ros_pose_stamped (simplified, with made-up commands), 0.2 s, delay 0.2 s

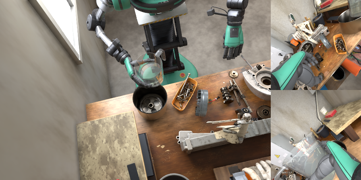R 436 -149 227, 36 92 -12, 92 -38 -10, 96, tips 15 -15 121, 19 110 120, 3 102 126, -13 102 123, -28 101 104. L 397 214 189, -1 0 -100, -96 27 1, 42, tips 15 -18 124, 20 -75 126, 4 -76 125, -12 -76 122, -28 -78 109. Camera 923 -183 1107, -43 -5 -90, 19 97 -15
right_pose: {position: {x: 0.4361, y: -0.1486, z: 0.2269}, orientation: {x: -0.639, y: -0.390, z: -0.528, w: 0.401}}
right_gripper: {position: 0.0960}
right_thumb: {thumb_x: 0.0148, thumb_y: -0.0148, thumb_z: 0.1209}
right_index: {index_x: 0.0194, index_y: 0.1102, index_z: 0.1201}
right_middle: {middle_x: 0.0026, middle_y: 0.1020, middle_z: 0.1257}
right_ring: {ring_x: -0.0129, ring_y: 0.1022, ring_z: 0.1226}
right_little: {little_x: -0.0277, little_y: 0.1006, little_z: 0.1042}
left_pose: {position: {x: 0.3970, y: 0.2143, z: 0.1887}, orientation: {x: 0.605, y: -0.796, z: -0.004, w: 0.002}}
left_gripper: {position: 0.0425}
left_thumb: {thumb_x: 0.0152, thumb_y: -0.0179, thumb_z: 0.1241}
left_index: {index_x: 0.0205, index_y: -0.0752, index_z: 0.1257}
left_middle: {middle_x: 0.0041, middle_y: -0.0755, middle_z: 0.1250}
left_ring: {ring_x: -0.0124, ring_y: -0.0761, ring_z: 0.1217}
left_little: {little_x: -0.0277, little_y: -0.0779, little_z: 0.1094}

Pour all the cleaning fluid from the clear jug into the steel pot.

right_pose: {position: {x: 0.4213, y: -0.0915, z: 0.2287}, orientation: {x: -0.618, y: -0.344, z: -0.489, w: 0.510}}
right_gripper: {position: 0.0909}
right_thumb: {thumb_x: 0.0161, thumb_y: 0.0034, thumb_z: 0.1240}
right_index: {index_x: 0.0191, index_y: 0.0971, index_z: 0.1242}
right_middle: {middle_x: 0.0056, middle_y: 0.0861, middle_z: 0.1257}
right_ring: {ring_x: -0.0123, ring_y: 0.1005, ring_z: 0.1226}
right_little: {little_x: -0.0276, little_y: 0.1008, little_z: 0.1037}
left_pose: {position: {x: 0.3965, y: 0.2145, z: 0.1888}, orientation: {x: 0.605, y: -0.796, z: -0.003, w: 0.002}}
left_middle: {middle_x: 0.0042, middle_y: -0.0759, middle_z: 0.1248}
left_little: {little_x: -0.0277, little_y: -0.0774, little_z: 0.1095}
